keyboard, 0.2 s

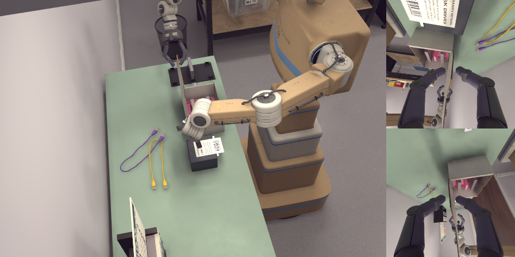R -149 1164 1253, 12 75 -66, 99 -12 4, 20, tips 0 -19 146, 0 18 146. L -87 1165 908, -11 74 66, -94 13 -30, 20, tips 0 19 146, 0 -18 146. Base. Camera 1354, -5 80 60, 100 7 0

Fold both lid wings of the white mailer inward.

R> f5 s4 L> f5 w5
